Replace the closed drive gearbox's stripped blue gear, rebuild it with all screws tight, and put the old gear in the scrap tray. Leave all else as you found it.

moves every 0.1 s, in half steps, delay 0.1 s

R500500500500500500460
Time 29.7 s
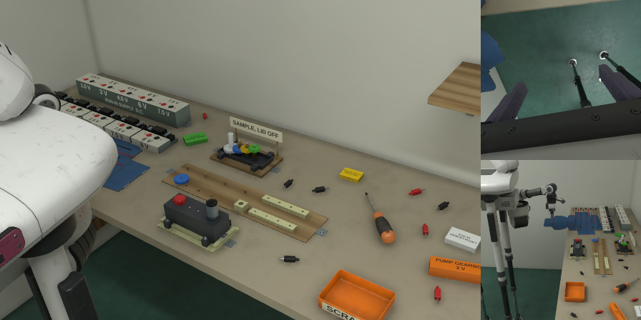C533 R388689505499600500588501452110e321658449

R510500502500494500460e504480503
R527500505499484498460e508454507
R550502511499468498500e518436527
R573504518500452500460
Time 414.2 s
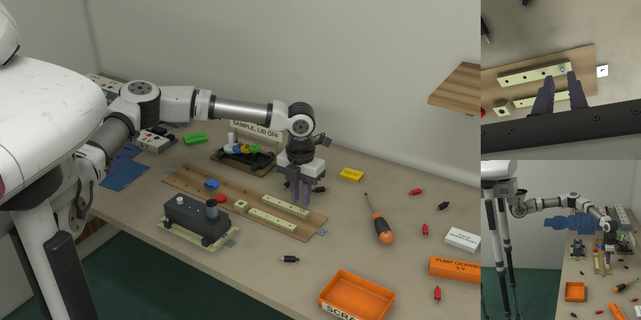C533 R526717519500600500580500440021e436642517

R502510499
R503510496
R503512496
R501512497
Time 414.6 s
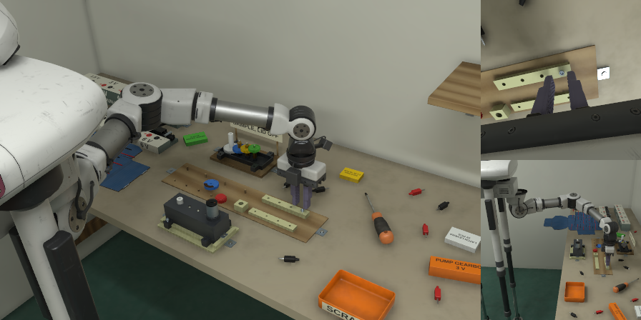C533 R526719519500600500580500440021e437643517

R502512499
R502510499
R502510499
R500510500
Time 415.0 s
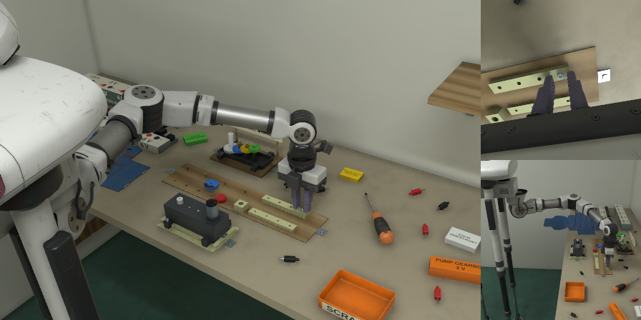C533 R527721519500600500580500440021e437644517

R500512500
R498512501
R498512501
R500510500
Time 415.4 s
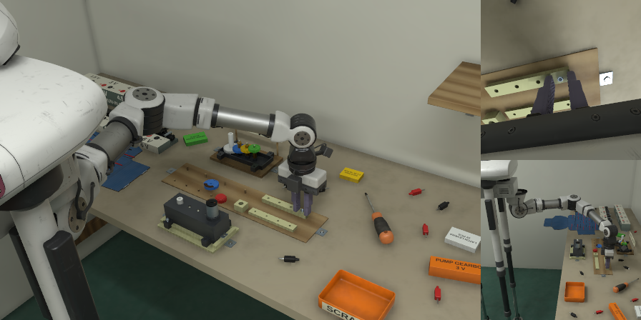C533 R526723519500600500580500440021e437646517

R500500500
hold
hold
hold
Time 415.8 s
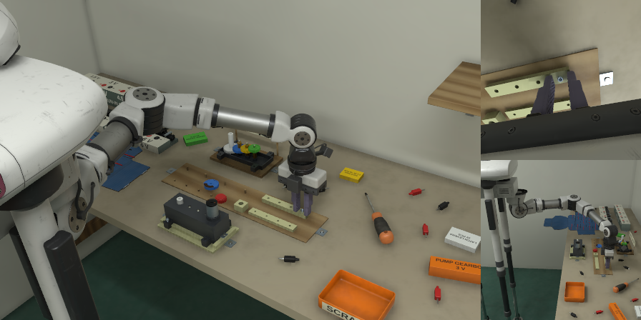C533 R526723519500600500580500440021e438646517

hold
hold
R500500500500500500479
hold
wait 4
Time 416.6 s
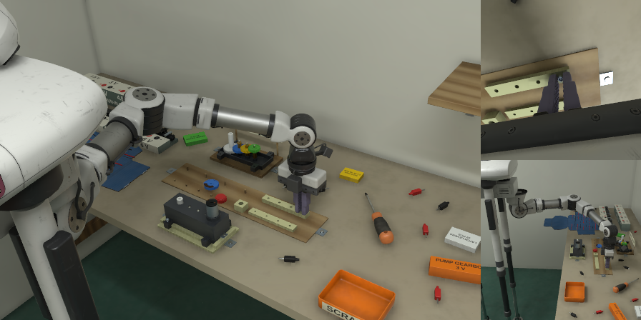C533 R526723519500600500580500440008e438646517

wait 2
R501488502
R500476500
R494470496
R486472489
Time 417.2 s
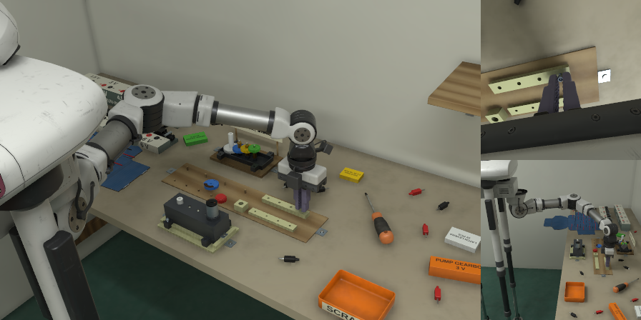C533 R526720518500600500580500440008e437644517

R464476473
R441480457
R418480442
R403478429
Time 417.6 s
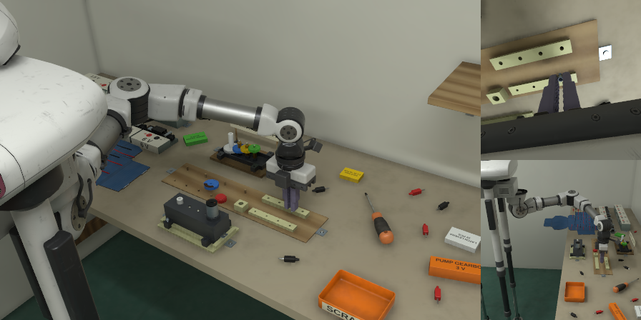C533 R517715512501600501580500440008e430640519

R396478424
R395478422
R396478424
R397478430
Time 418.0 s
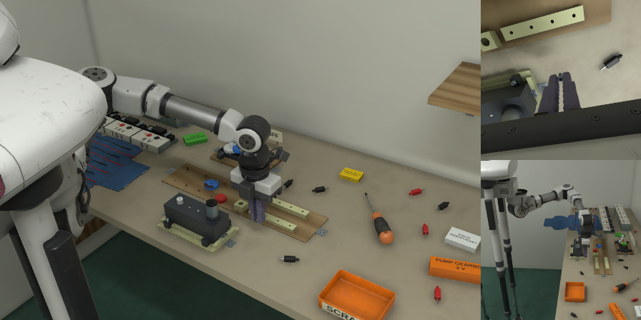C533 R496711496501600500580500440008e412633520

R404482453
R413486480
R418496513
R424504535
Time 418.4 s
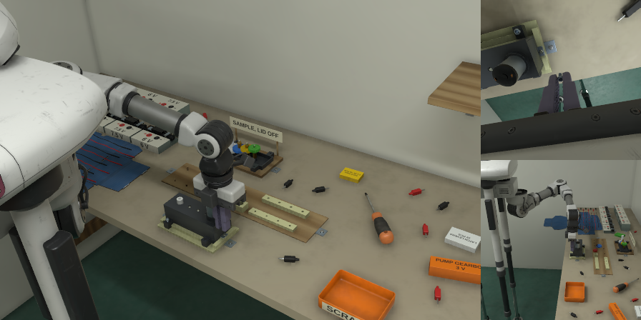C533 R476708488500600500580500440008e395628518

R442516537
R465522524
R486516511
R495506504
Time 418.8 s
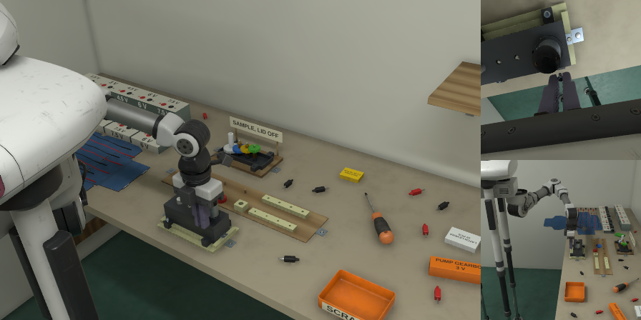C533 R465711494500600499580500440008e380629515

R500500500502500499500
R500500500
hold
hold
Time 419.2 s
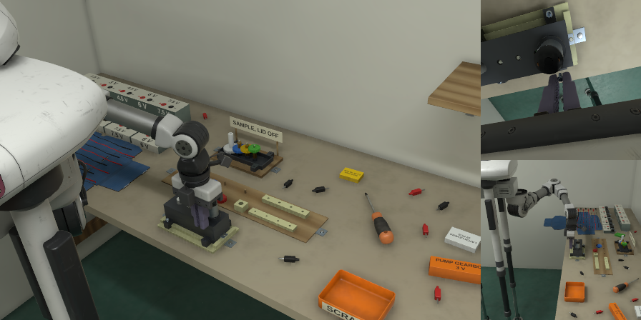C533 R465711494500600500580500440008e380629514

hold
R502502499
R502508499
R501510497
R501512497
R502512499
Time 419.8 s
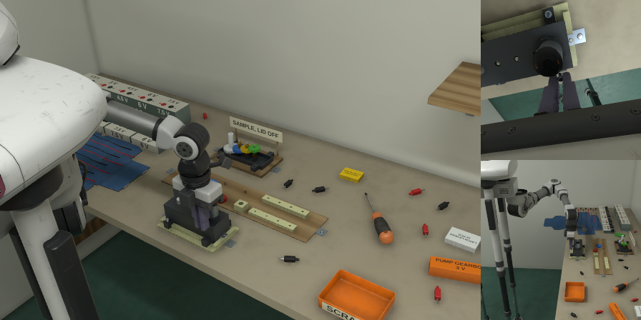C533 R465713494500600500580500440008e380630515

R500512500
R500510500
R501510497
R502512499
